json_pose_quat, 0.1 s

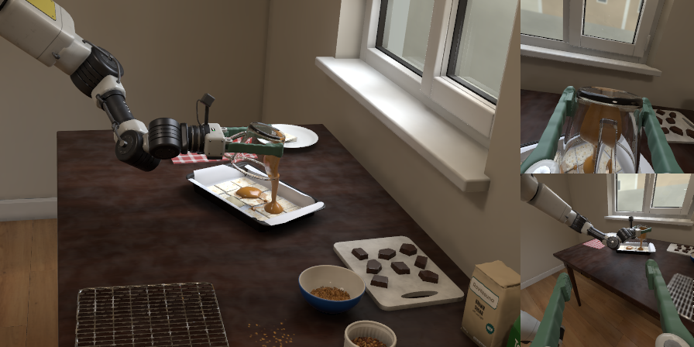R 422 -83 292, 7 98 -17, 99 -5 11, 124. L 748 591 189, 74 67 -3, 67 -74 0, 105. Camera 1495 -806 794, -44 80 -40, 86 51 6
{"right": {"position": [0.422, -0.083, 0.292], "rotation": [0.411, -0.529, -0.552, -0.496], "gripper": 0.124}, "left": {"position": [0.748, 0.591, 0.189], "rotation": [0.251, -0.670, -0.258, -0.649], "gripper": 0.105}}

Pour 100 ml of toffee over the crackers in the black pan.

{"right": {"position": [0.421, -0.083, 0.292]}, "left": {"position": [0.747, 0.590, 0.191], "rotation": [0.251, -0.671, -0.258, -0.648], "gripper": 0.096}}
